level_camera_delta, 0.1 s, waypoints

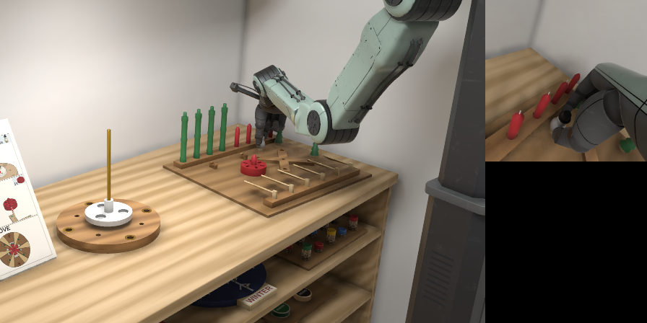R 107 673 1939, -12 98 15, 40 -9 91, 13, tips 19 33 149, 20 79 150, 8 52 90, -13 48 80. Base. Camera 726, 3 36 93, 100 -7 0

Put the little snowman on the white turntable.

R500504500500498500490t500506500i501492500m500500500r500501500 B500500500
